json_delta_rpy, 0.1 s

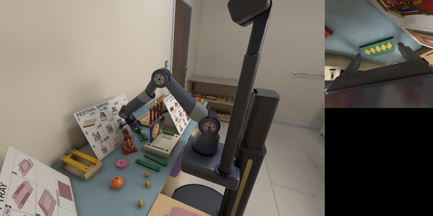R 505 12 24, -30 -36 -89, 76 -65 0, 102. Base. Camera -4 801 632, 37 -84 -39, -91 -42 3

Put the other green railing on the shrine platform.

{"arm": {"position": {"x": 0.3, "y": -0.2, "z": -2.9}}}
